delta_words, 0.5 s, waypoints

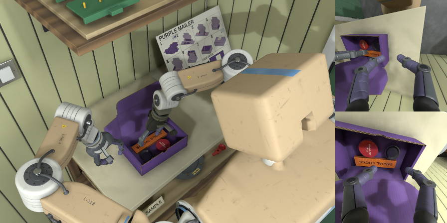R -70 938 718, -27 96 5, -66 -14 -74, 65, tips 0 -41 146, 0 41 147. L -186 889 600, 27 94 21, -74 34 -58, 27, tips 0 22 146, 0 -22 147. Base. Camera 1053, 0 74 67, 100 0 0

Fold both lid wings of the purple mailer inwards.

R right 78 up 70 away 77 tipnear 3 cw 5 tipleft 4 close 31t500515500i500486500 L left 8 up 48 away 27 tipaway 5 tipleft 4 open 2t500501500i500499499 B500500500
